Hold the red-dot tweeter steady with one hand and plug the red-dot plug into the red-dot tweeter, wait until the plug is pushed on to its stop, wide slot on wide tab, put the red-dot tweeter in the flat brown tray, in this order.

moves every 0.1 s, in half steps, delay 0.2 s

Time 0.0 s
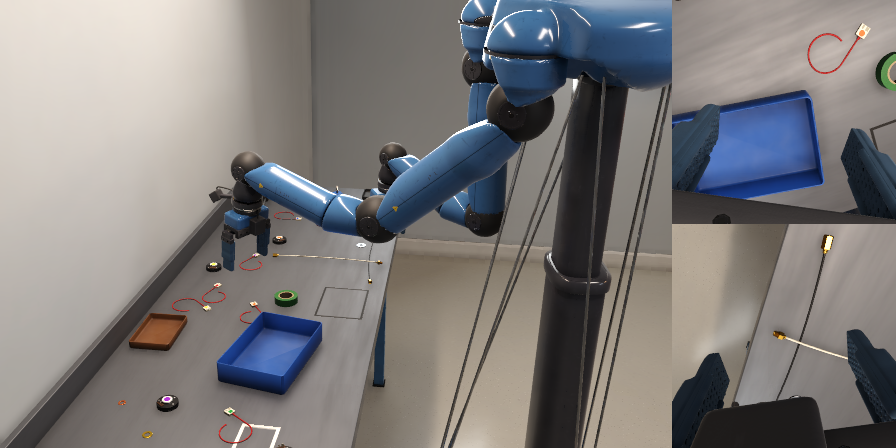C522 R535696715493600507406496465094e592659655 L448675625492599509565498576094e523632583

hold
B502499497
B506496489
B513492479
B519488469
B524485461
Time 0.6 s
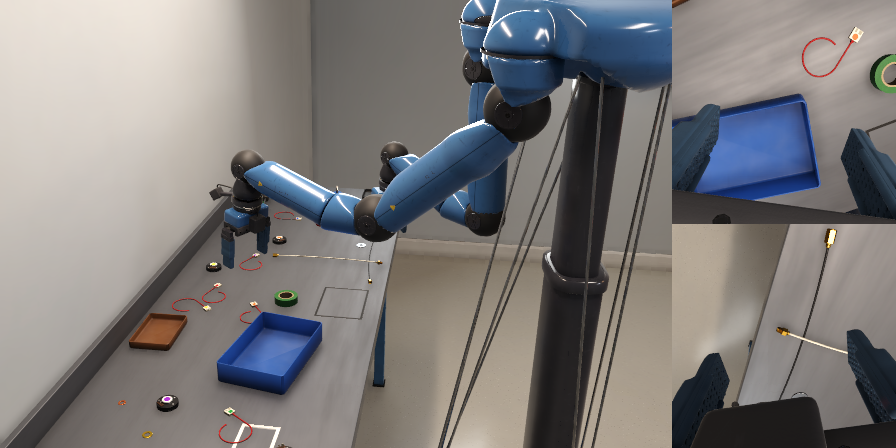C522 R536695718493599508405496468094e591659658 L447674631492599510567498574094e519632588

B527482454
B530480449
B532479446
B532479445
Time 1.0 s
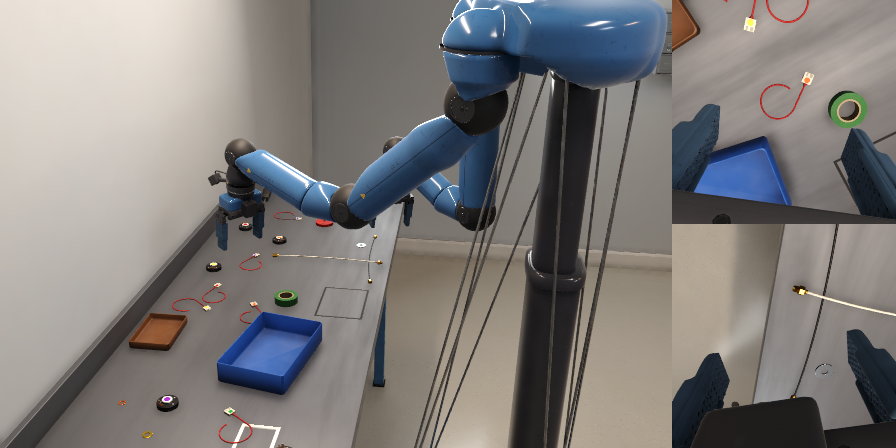C522 R540696736495600508402496482094e587659667 L440675661493599510577498564094e507632608

B531479447
B529481451
B525483457
B521486464
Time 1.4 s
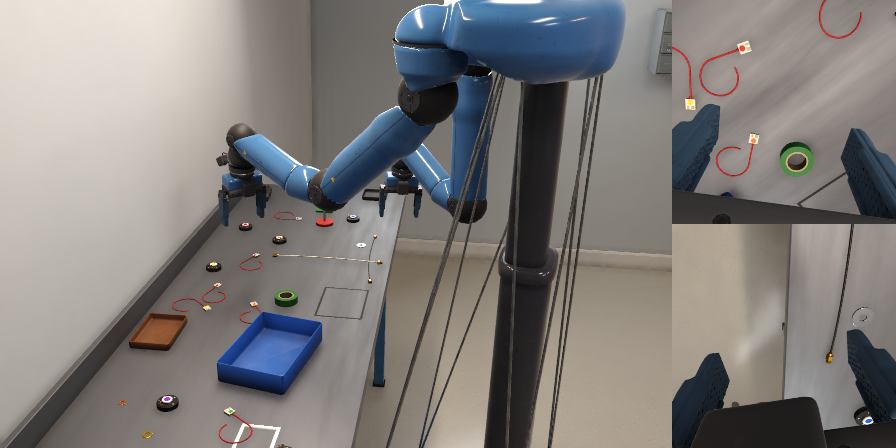C522 R549696755496600509400496498094e584659679 L438675697495599511586498551094e495632634

B516490473
B510494483
hold
hold
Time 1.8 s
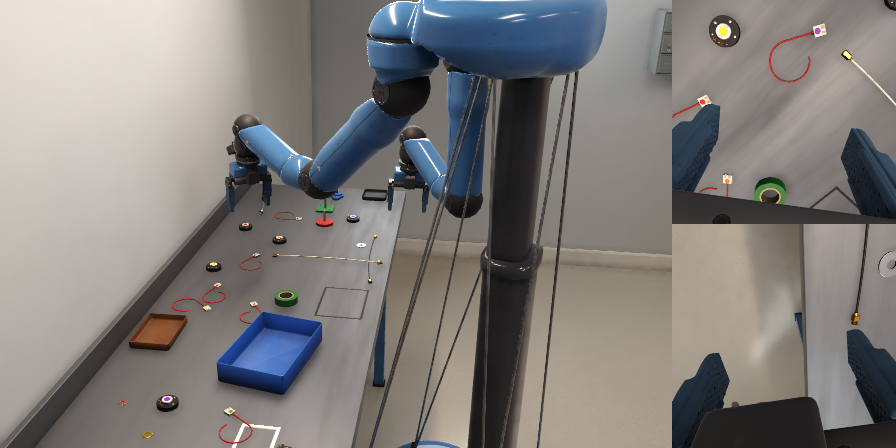C522 R555696764497600509400496506094e584659686 L439675717496599511590499543094e491632648

hold
L501498497
hold
hold
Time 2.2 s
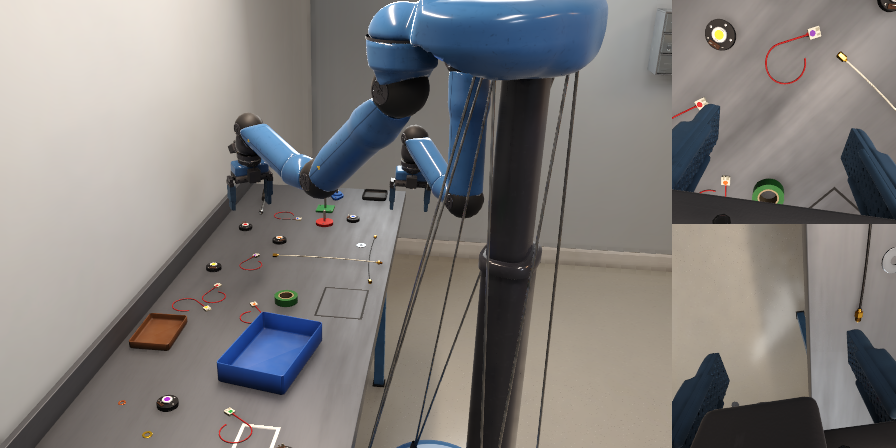C522 R556695763497599509400496506094e584659686 L440674716496599512590498543094e491632648

hold
hold
hold
R500494500 L501498497500502500500
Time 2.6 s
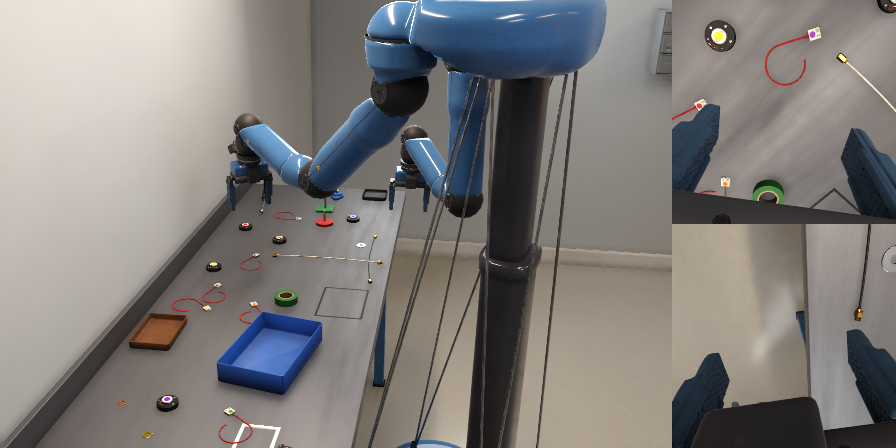C522 R556696764497600509400496506094e584659686 L440675716496599512590498543094e491632648

R496472512507500503500 L501500497501518502500
R490446528516500506500 L498500497502536503500
R487428538519500507500 L493502490502554503500
R485422539519500507500 L492502484505566504500
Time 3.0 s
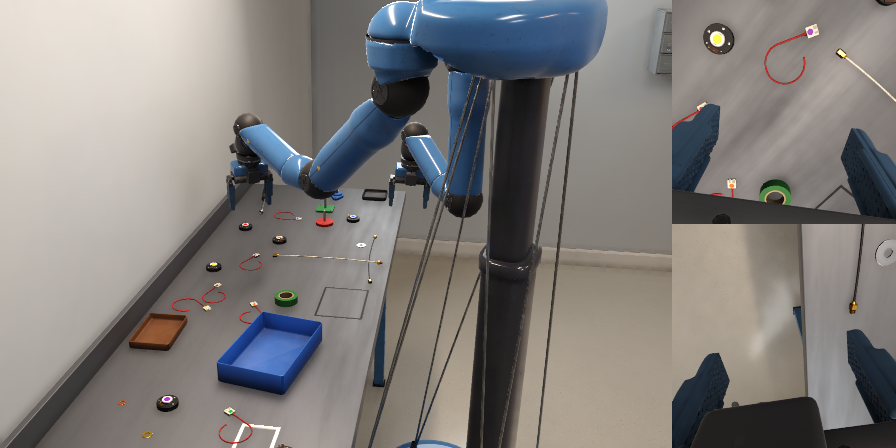C522 R555690767494599515400494506094e583659687 L440675716497599513595499531094e491632647

R488430532516500506500 L490502478506572506500
R491448526513500506500 L488502472507574507500
R496472515509500503500 L487504470507576507500
L487504470507578510500
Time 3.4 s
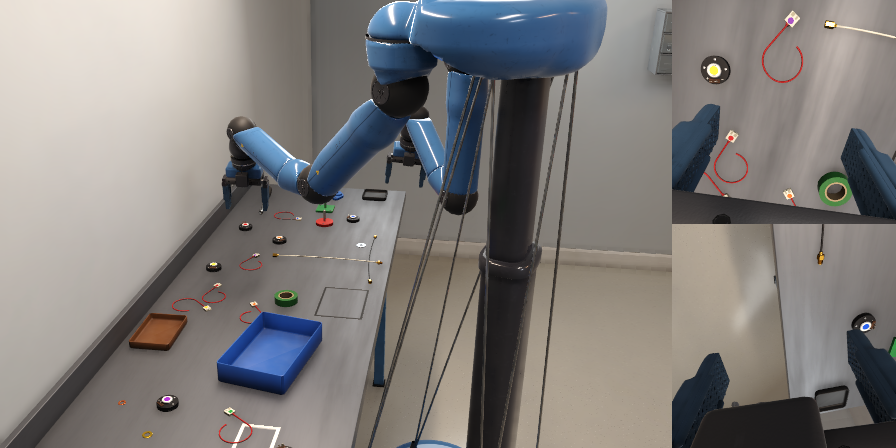C522 R552675774490596527401488505094e581659693 L437675711500598518598503478094e490635643

L486502468508576512500
L486504468509576511500
L485506467511576512500
L484504465512576514500
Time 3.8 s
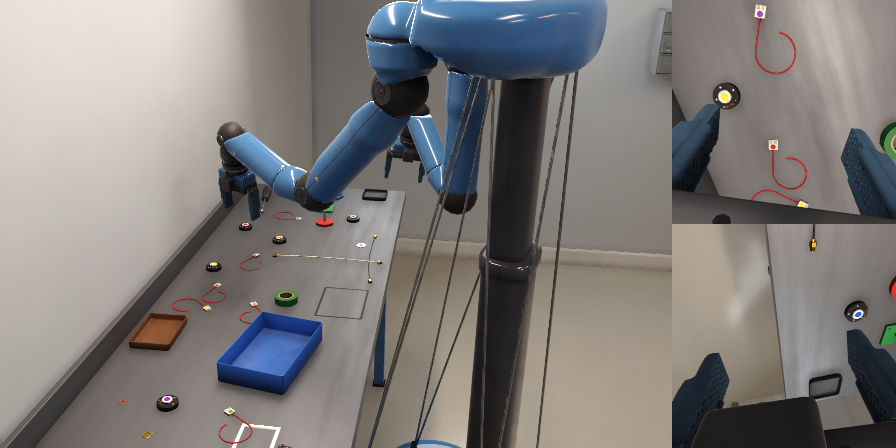C522 R552674775490595529401488505094e581659694 L434676704505597522569513429094e489637638

L484504465512576514500
L485504467513576516500
L485504467513574516500
R500498500 L484504465514574517500
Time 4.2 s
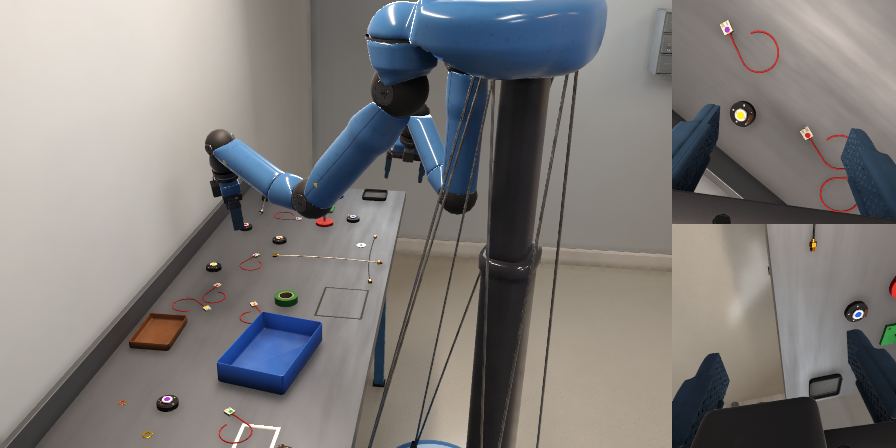C522 R552674775490595529401488505094e581659694 L431677697508596528517526405094e487639633

L484504465515574519500
L484504465515574519500
L484504465516574521500
L485504467516574521500
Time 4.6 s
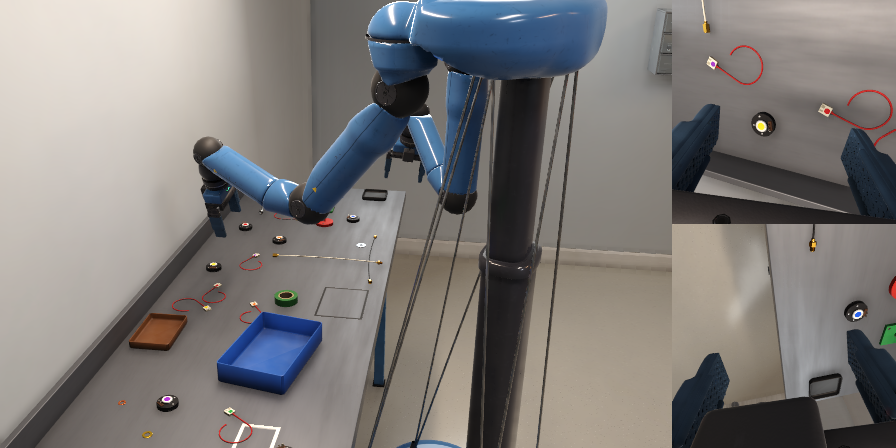C522 R552674775490595529401488505094e581659694 L427678689512594533460535415094e485640628

L486504468517572522500
L486502468518572524500
L486502468518572524500
L484502470519572525500
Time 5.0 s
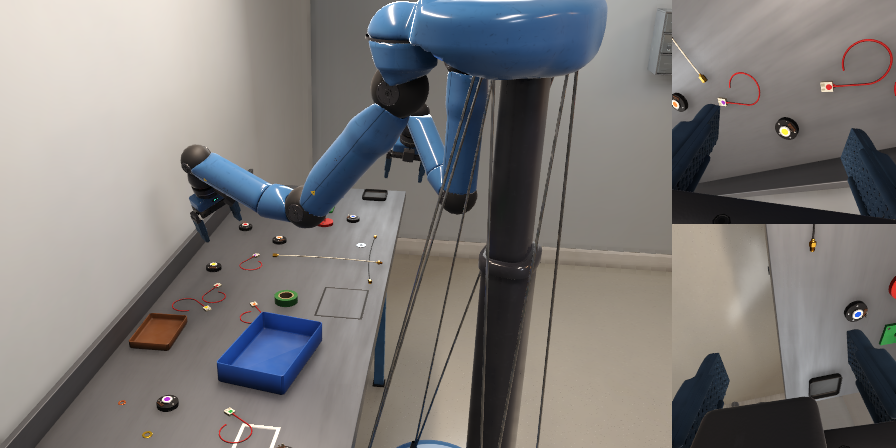C522 R552674775490595529401488505094e581659694 L424679682516591537417533455094e484641623

L486502471521570524500
L488504474521568524500
L491502479521564524500
L493500483518556524500
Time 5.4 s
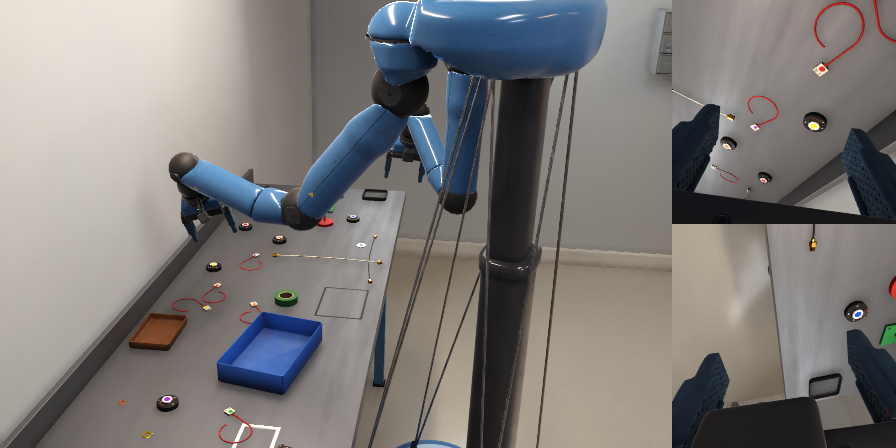C522 R552674775490595529401488505094e581659694 L421680676520589541402519509094e481640620

L495500489515546519500
L498500494512534514500
L501498497506518508500
L502500499
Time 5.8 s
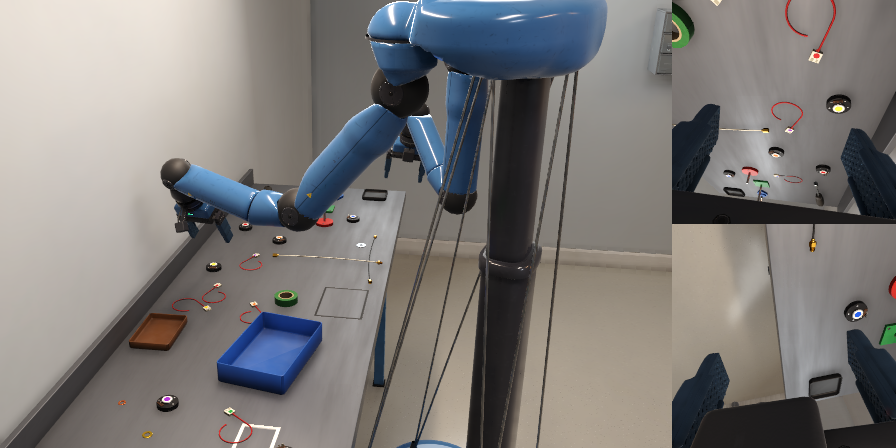C522 R552674775490595529401488505094e581659694 L420680673523587544410501544094e480640618

hold
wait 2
R500508500e500508500 L500508500e500508500
R500522500e500522500 L500522500e500524500
R500538500e500536500 L500536500e500538500
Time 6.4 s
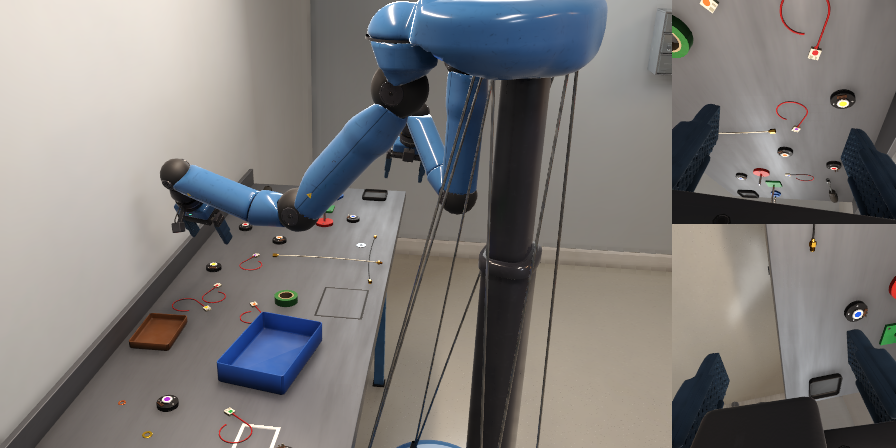C522 R552674775490595529401488505094e581660694 L420680673523587544411500546094e480641618

R500548500e502542496 L500548500e502544499
R500552500e503542493 L500554500e502544499
R502546499e501540497 L500546500e502542499
R502542499e500540500 L500540500e500542500
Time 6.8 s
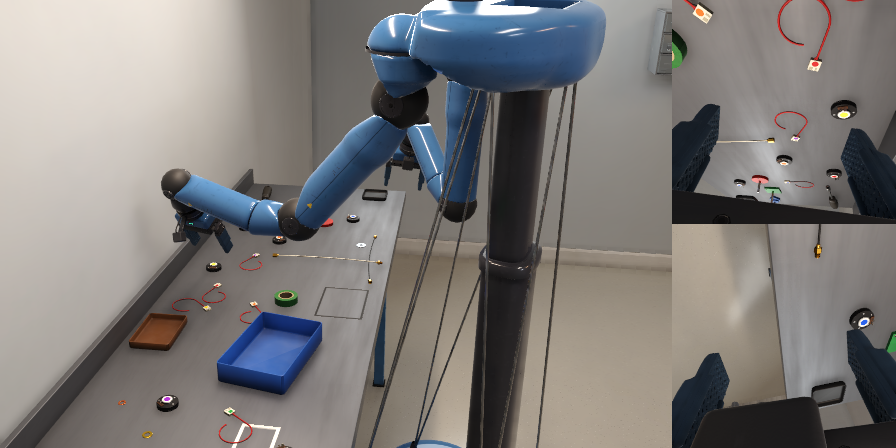C522 R552683775490595529401488505094e582668693 L420690673523587544411500546094e480649618

R500540500e500542500 L500538500e500542500
R500538500e499542503 L500538500e500542500
R500540500e498542501 L500540500e500542500
R500538500e499542503 L500538500e500542500
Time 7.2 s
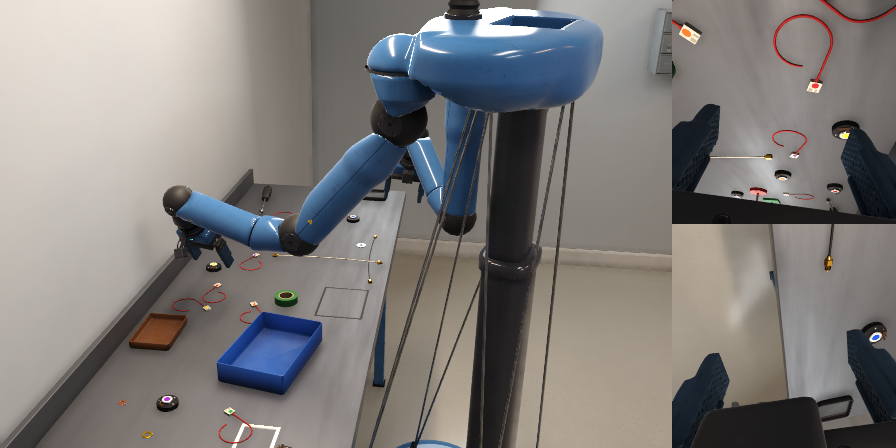C522 R552693775490595529401488505094e582678693 L420699673523587544411500546094e480658618

R500526500e497540507 L500526500e500538500
Re497522507 L500510500
hold
hold
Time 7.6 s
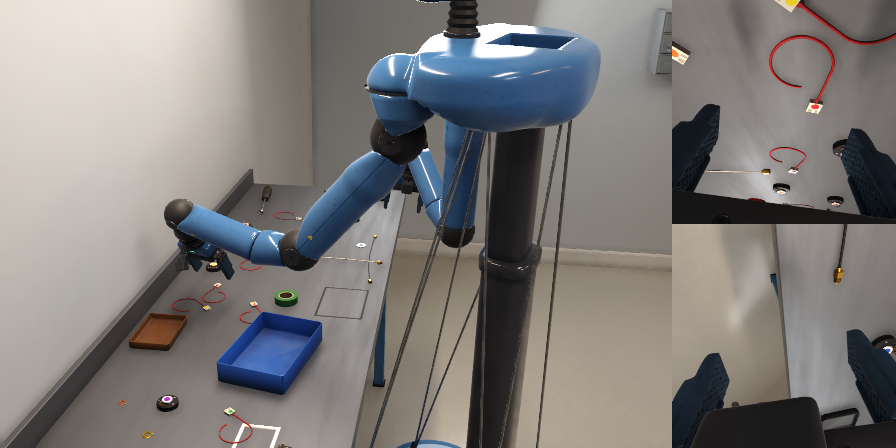C522 R552700775490595529401488505094e581685694 L420706673523587544411500546094e480666618

hold
hold
L499510517502500499470
L499518534502502499460
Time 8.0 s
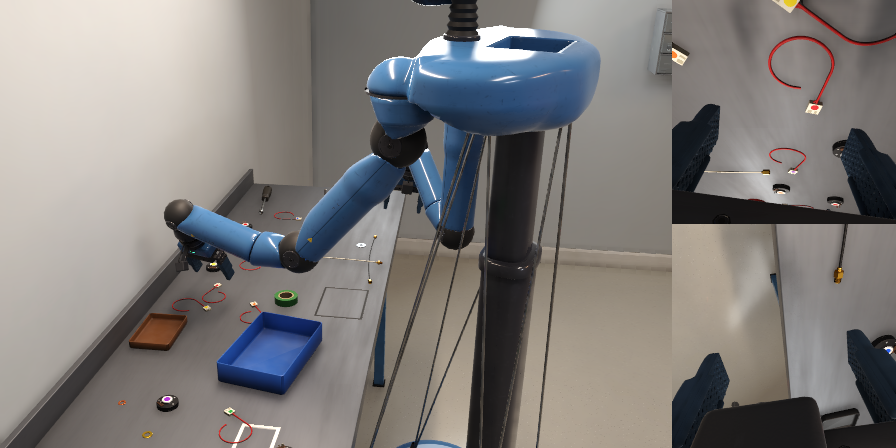C522 R552699775490595529401488505094e581685694 L420706673523587544411500546094e480666618

L498524547500502500460
L496530555498502501460
L496534555
L497532550501502502460
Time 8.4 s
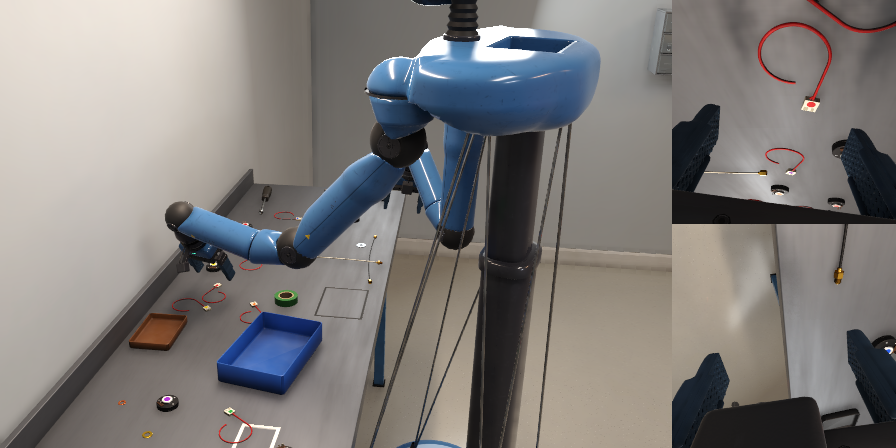C522 R552700775490595529401488505094e581685694 L419710681524586544412501547086e477662623

L497530536501502502470
L498526523
L499514510
hold
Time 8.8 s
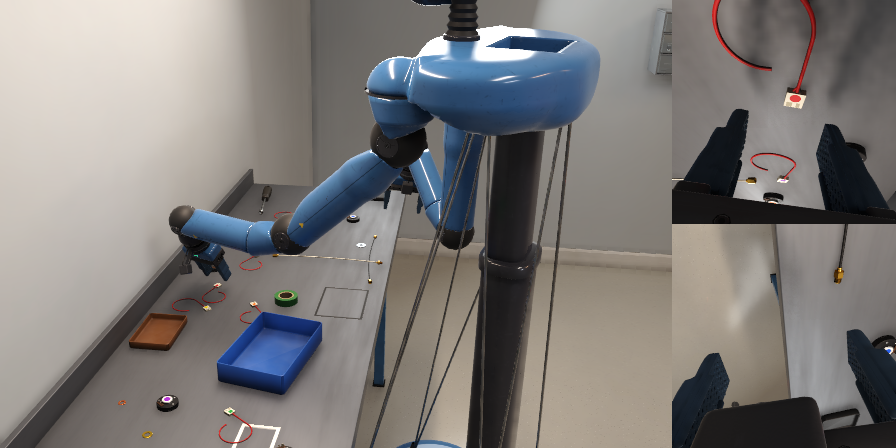C522 R552700775490595529401488505094e581685694 L419717691524587544413500549050e474657628

hold
hold
hold
L497510499500498500497
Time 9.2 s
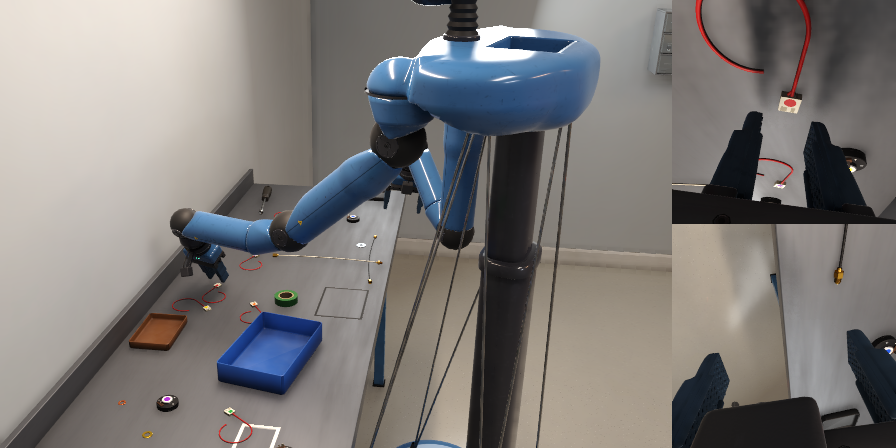C522 R552700775490595529401488505094e581685694 L419718692524587544412500548034e475657628

L497522499500496500495
L499522498
L500516500
L500512500
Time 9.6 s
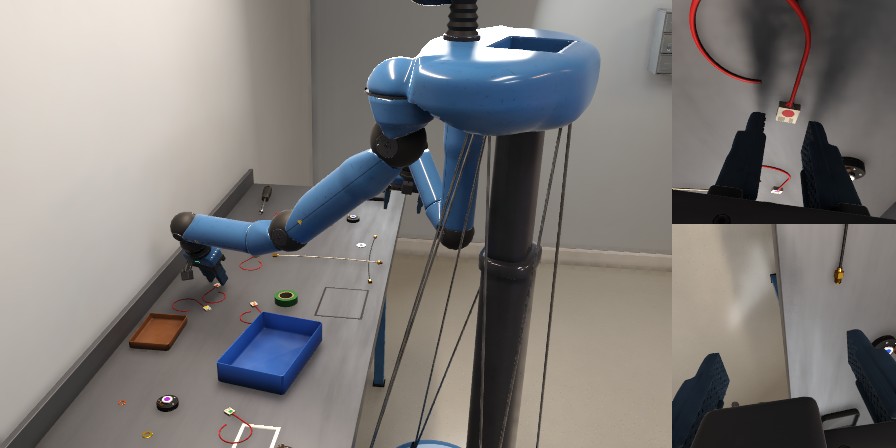C522 R552700775490595529401488505094e581685694 L418722691524587544412500547029e474657628

L500510500
hold
hold
hold
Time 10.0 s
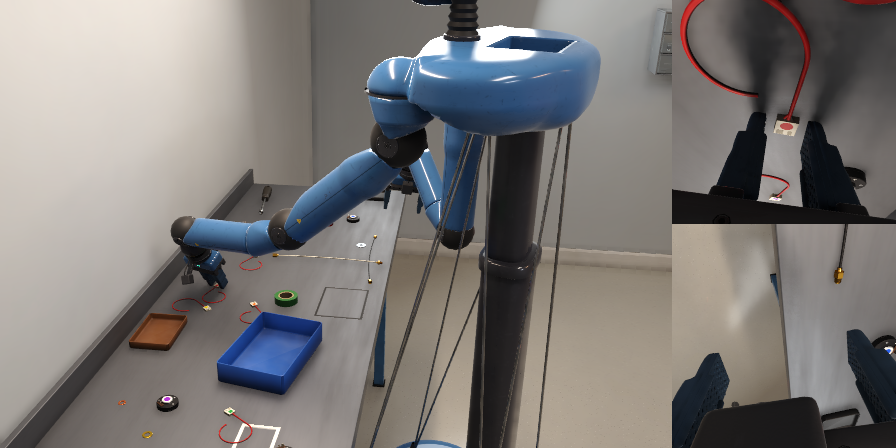C522 R552700775489595529401488505094e581685694 L418724691523587544412500547029e474656629

L500504500500498500471
hold
L500504500500500500500
hold
hold
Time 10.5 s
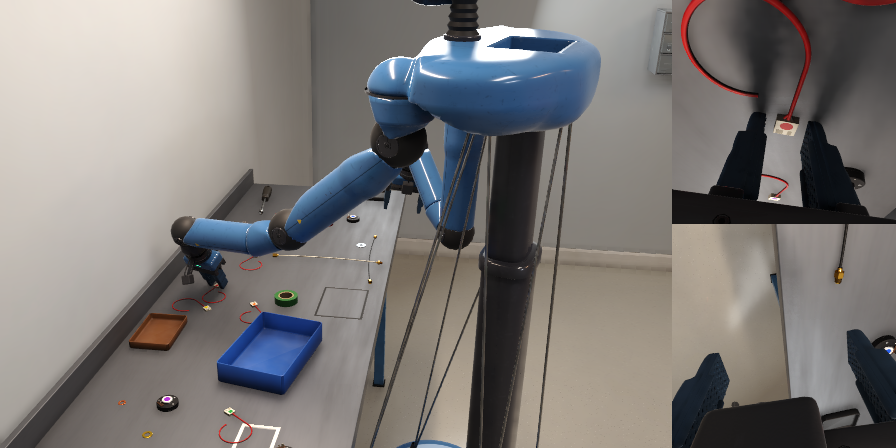C522 R552700775489595529401488505094e581685694 L418724691523587544411500546027e474656629

hold
hold
hold
L500480500
L500454500
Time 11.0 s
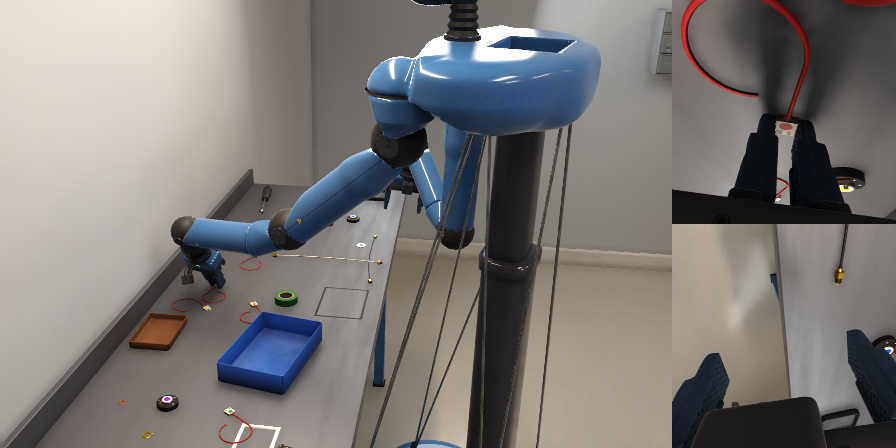C522 R552700775489595529401488505094e581685694 L418724691523587544411500546015e474656629

R500500500 L500428500
L503412501
L502410499
L502418499
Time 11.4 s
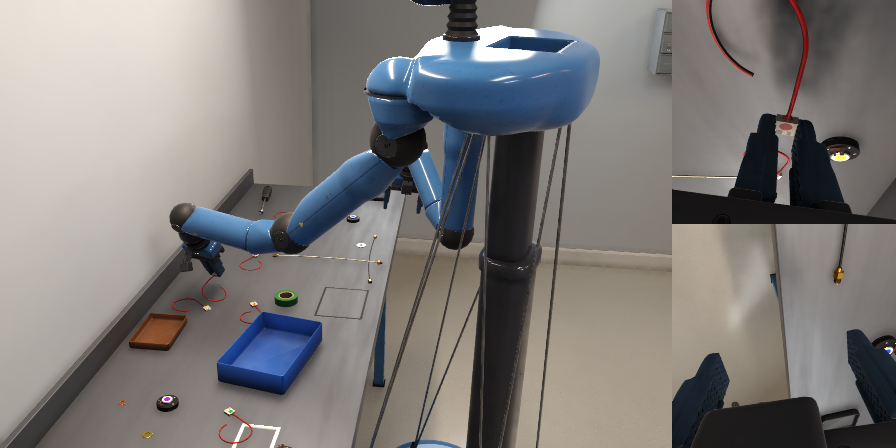C522 R552700775490595529401488505094e581685694 L418710691523587544411500546015e476659628

L500434500
L500454500
L500476500
hold
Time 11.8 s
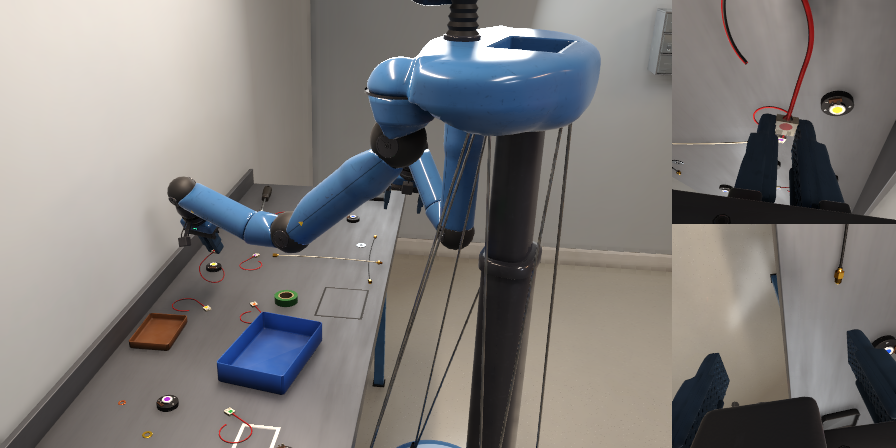C522 R552700775490595529401488505094e581685694 L418695691523587544411500546015e475657628

hold
hold
hold
hold
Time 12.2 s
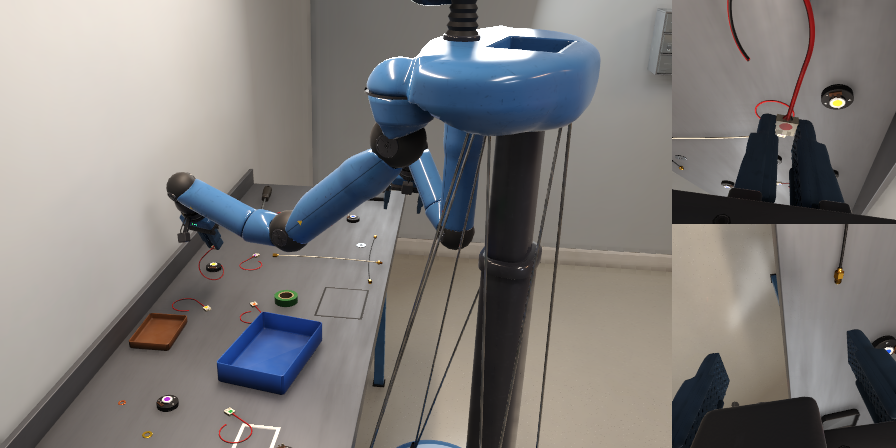C522 R552700775490595529401488505094e581685694 L418694691523587544411500546015e474657628

B500499504
B500497513
B499495524
B499494533
B499492542
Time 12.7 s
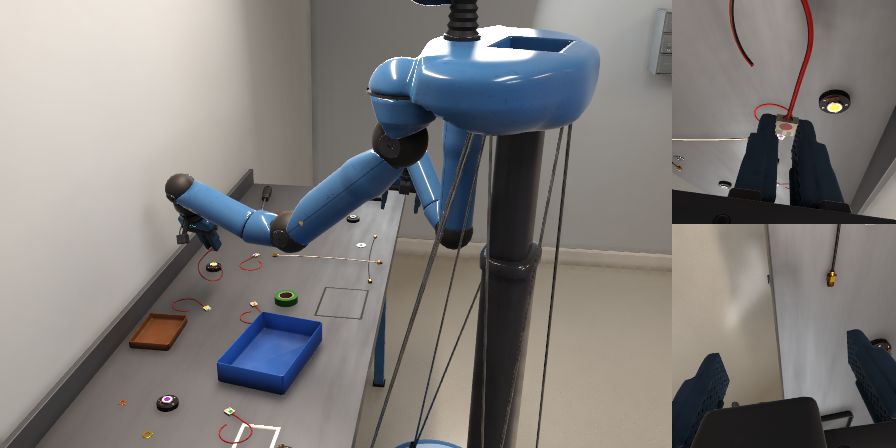C522 R547700775488595528401488501094e580685695 L417694686521587545410500543015e475657625

L500498500 B499490551
B499489558
B499488565
B499487570
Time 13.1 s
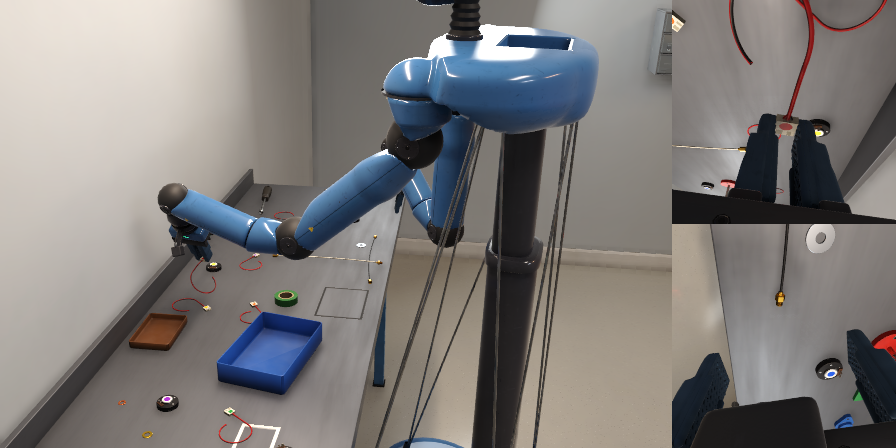C522 R529700772484595526402488486094e573685698 L413694666514587548404500529015e480657614

B499486575
B499485578
B499485579
B499485580
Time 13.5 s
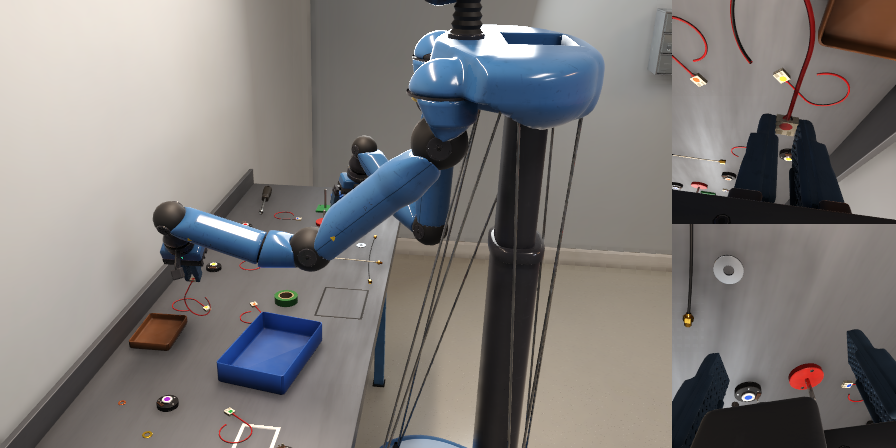C522 R502700764479595522407488464094e562685702 L414694634503587550400500507015e490657599

B499485578
B499486576
B499487572
B499487567
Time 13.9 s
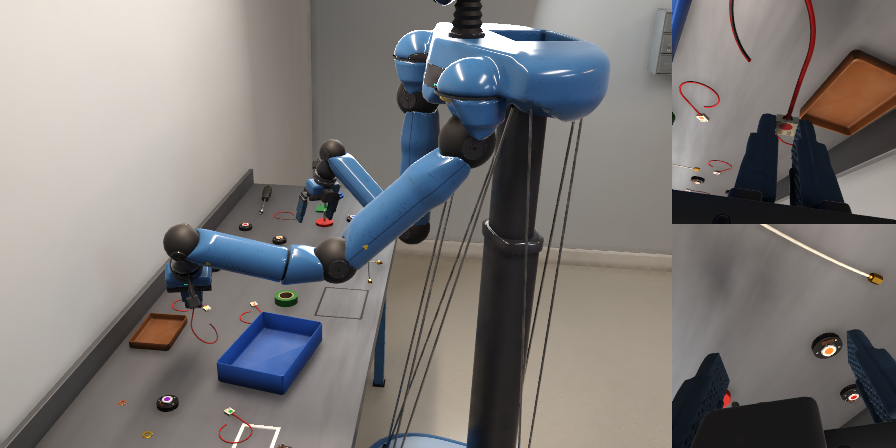C522 R477700749474595516419488443094e550685703 L422694602491587549401500483015e505657585

B498488562
B499490555
B499491546
B499493536
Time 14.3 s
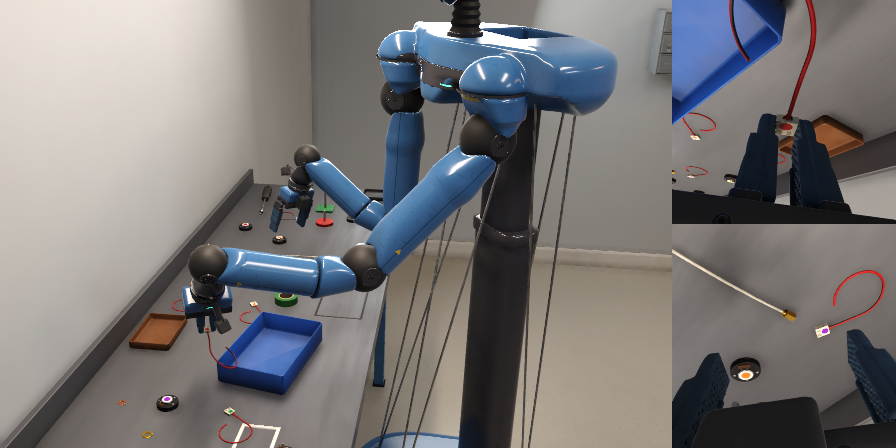C522 R460700733472595511431488429094e540685701 L434694578482587547407500464015e519657578

B499495528
B500497518
hold
hold
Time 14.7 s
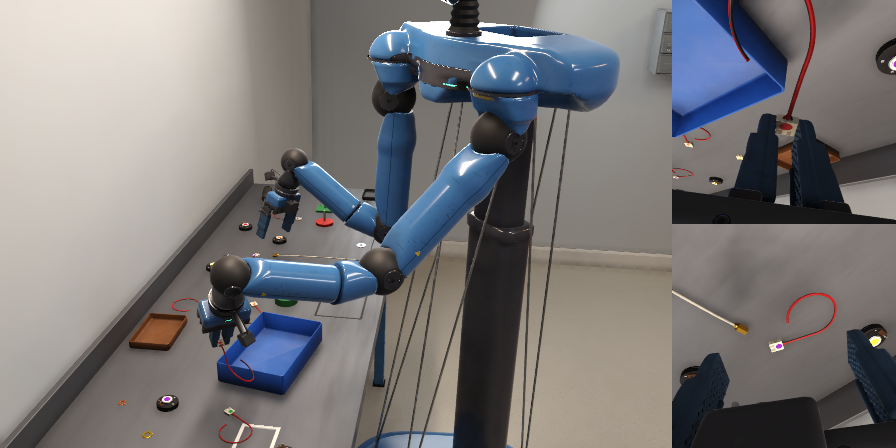C522 R453700724471595509437488423094e536685700 L441694567478587545410500456015e525657575

hold
hold
hold
R499500503496516501500
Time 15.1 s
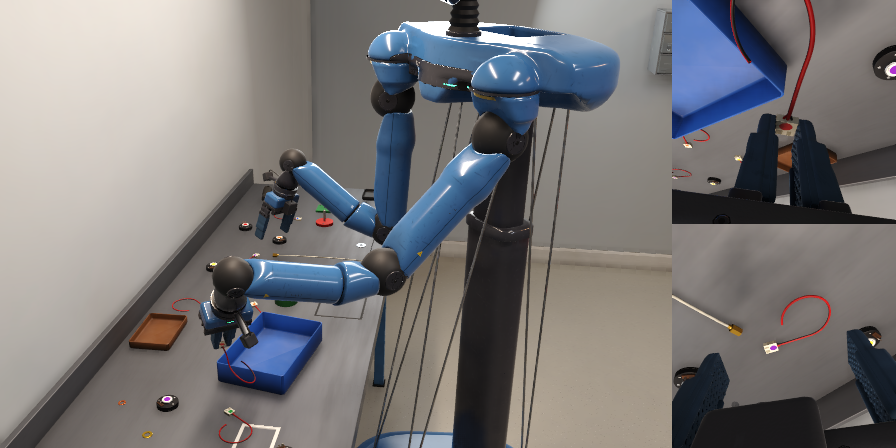C522 R453700724471595509438488423094e536685700 L441694567478587545410500456015e525657575

R497500507494536502496
R494500516491550504500
R491502523489560505494
R488504529486568504500
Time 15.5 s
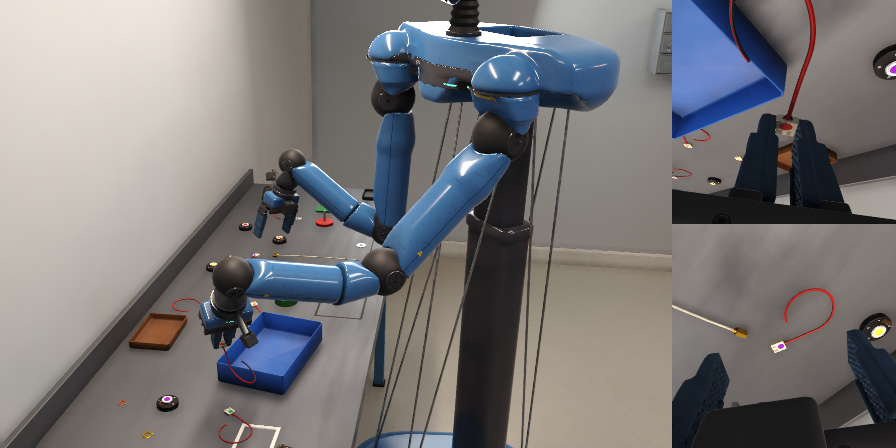C522 R453700726472595511422483440090e535685700 L441694567478587545410500456015e525657575

R486502533487570506500
R485502539488572508500
R485504542488572508496
R485504542488570508500
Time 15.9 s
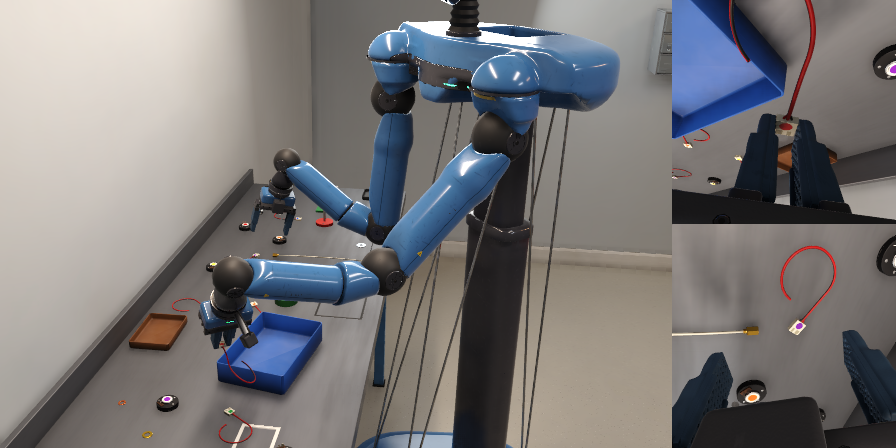C522 R450701733474595516404476490088e530685702 L441694567478587545410500456015e525657575

R483502543489572509500
R483504543491572511500
R481504544492570513496
R481504547492570513500
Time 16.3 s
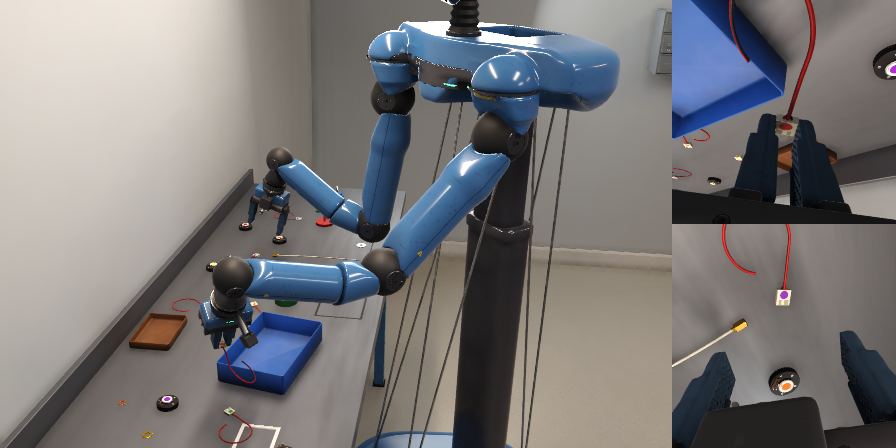C522 R446702742478595521415471543084e524684705 L441694567478587545410500456015e525657575

R481504547491572516500
R482504548491572516500
R482506548494570516496
R479506548494570516500
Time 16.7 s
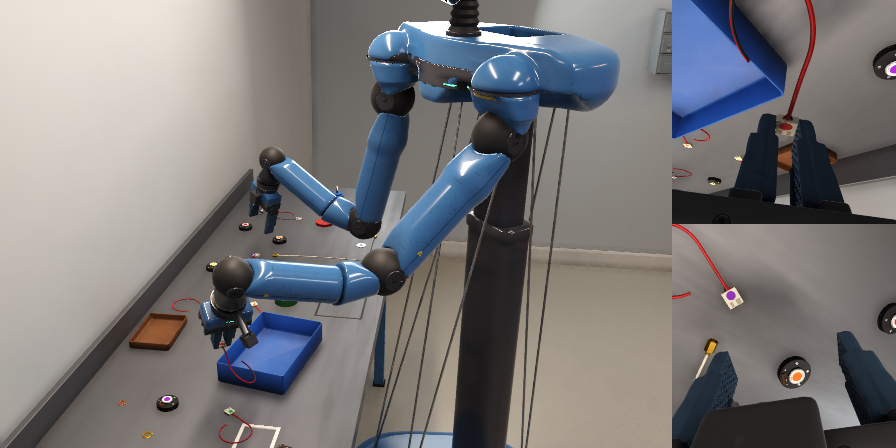C522 R441703753480595526453468582080e518683708 L441694567478587545410500456015e525657575

R482506548493572519500
R480504549494570521500
R480504549496570519496
R480506549496570519500
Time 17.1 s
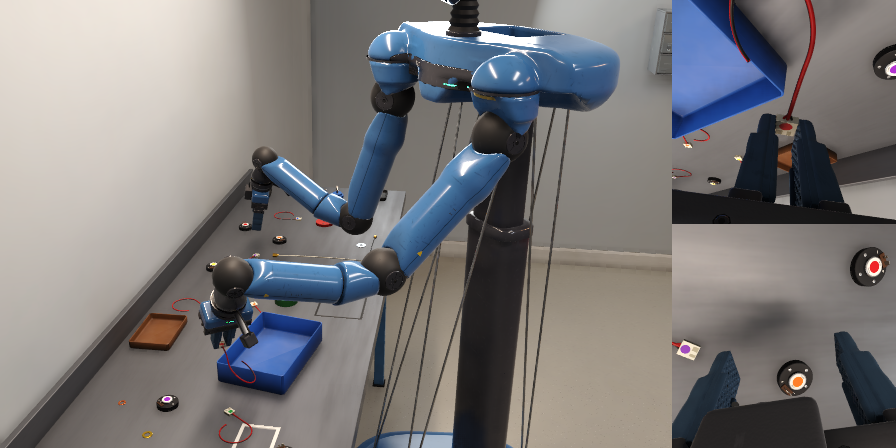C522 R437704764483593531507469595076e512681712 L441694567478587545410500456015e525657575

R480508549496570522500
R478508550497570524500
R478508550497568524496
R478508550497568524500
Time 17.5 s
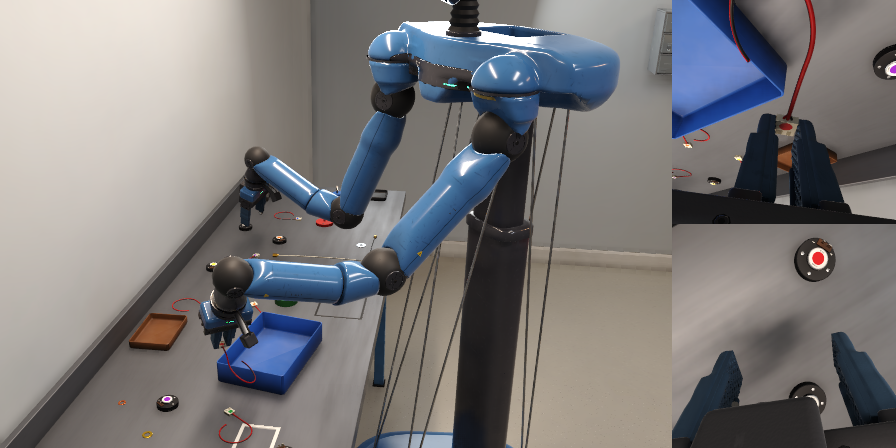C522 R432706775486592537559478578072e506678717 L441694567478587545410500456015e525657575

R480510549498568526500
R481510547499562524500
R483512543500554522500
R486518536500536514500
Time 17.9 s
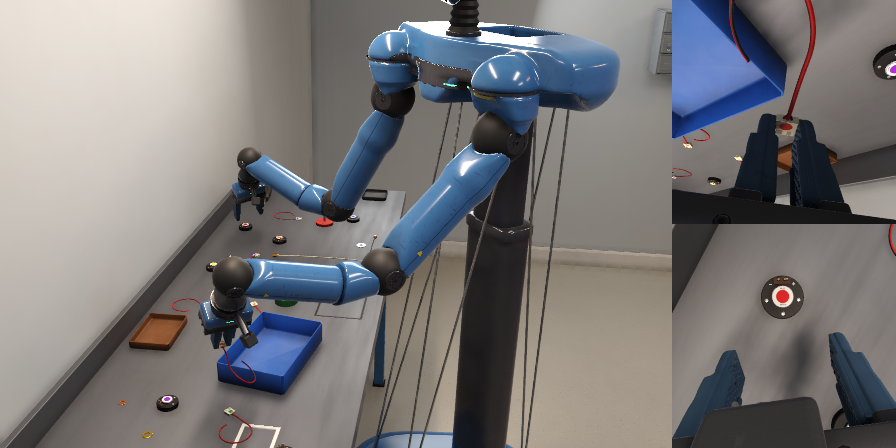C522 R428708784489591540589491544068e501676720 L441694567478587545410500456015e525657575

R488522529500518507500
R494516516
R499504506
hold
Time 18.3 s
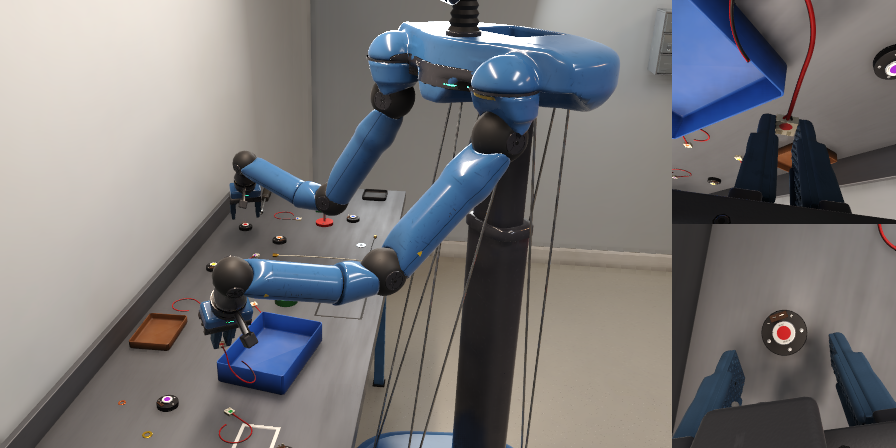C522 R425713792491590543598500522068e497672725 L441694567478587545410500456015e525657575

hold
hold
hold
R498524511500504500496
R496546522501506502491
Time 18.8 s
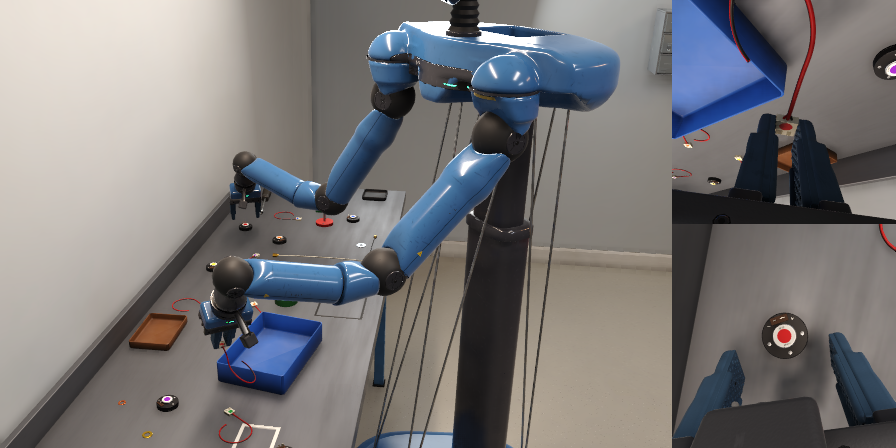C522 R425713792491590543598500522068e497672725 L441694567478587545410500456015e525657575

R496544519500504500500
R498532511500502500488
R498522508
R501514504
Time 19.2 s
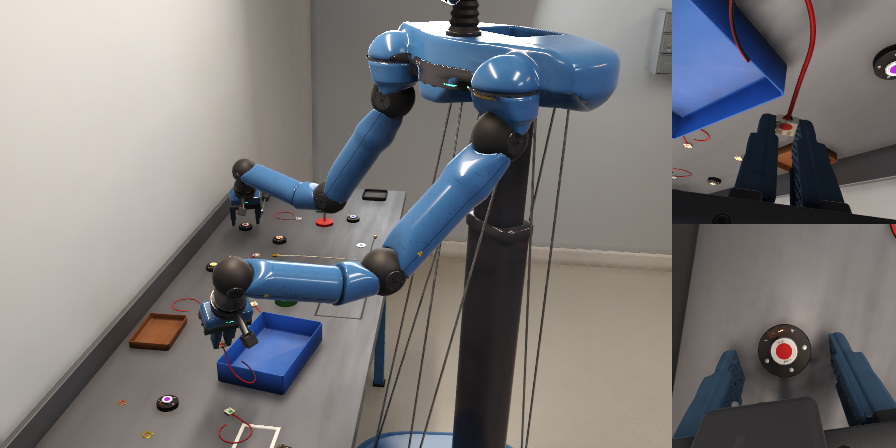C522 R424721795492590543598500519068e496671727 L441694567478587545410500456015e525657575

R500506500
hold
hold
R500500500500500500460
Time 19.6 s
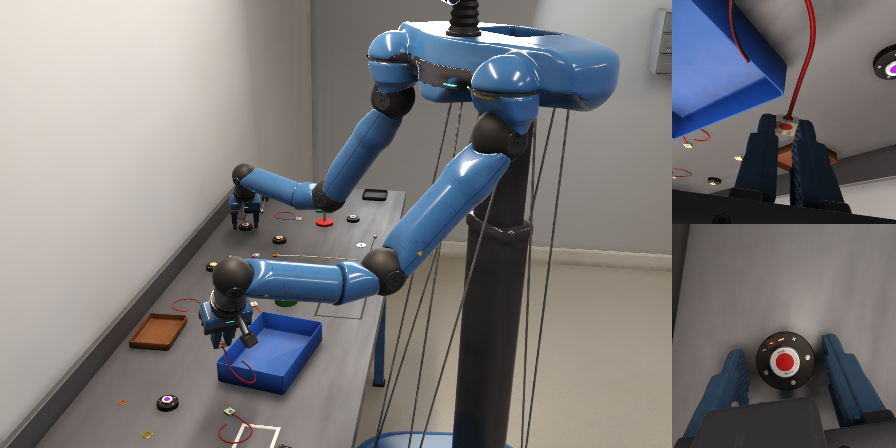C522 R424724796492590543598500519056e495671727 L441694567478587545410500456015e525657575

R501500502500500500460
R501498502500500500460
R502498499500500500490
R500500500500500500490
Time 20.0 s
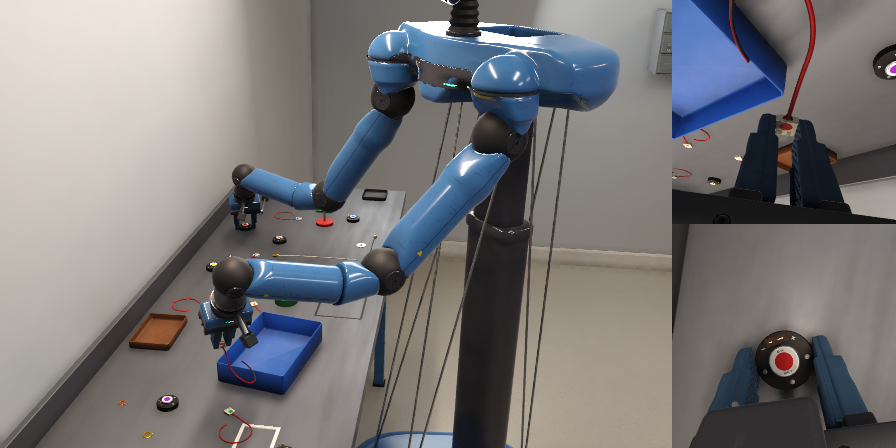C522 R424724796492590543598500519043e495671727 L441694567478587545410500456015e525657575

R500500500500500500490
hold
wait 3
R500470500 L505496504507484493500
R498440494498498501500 L510494508514468486500
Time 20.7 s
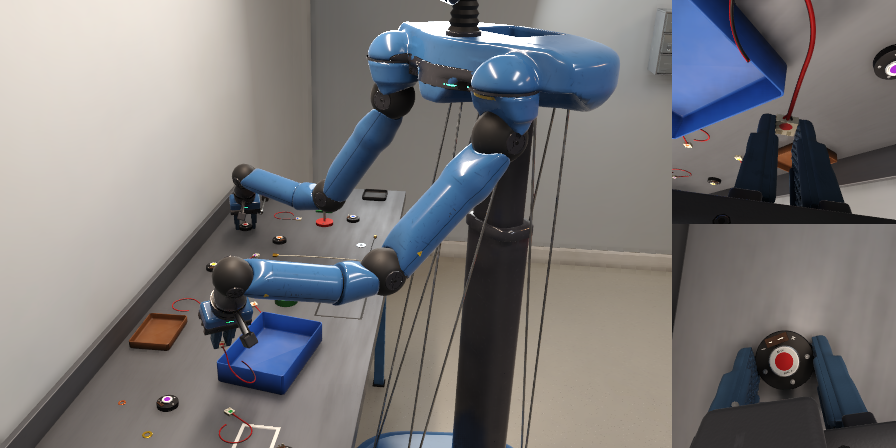C522 R424724796492590543598500519043e495671727 L441694567478587545410500456015e525657575

R488434460496484498500 L520490516520456479500
R478446423496468493500 L530486523525446473500
R470464395494456492500 L539484529528442469500
R471480377492450491500 L545484535531440467500
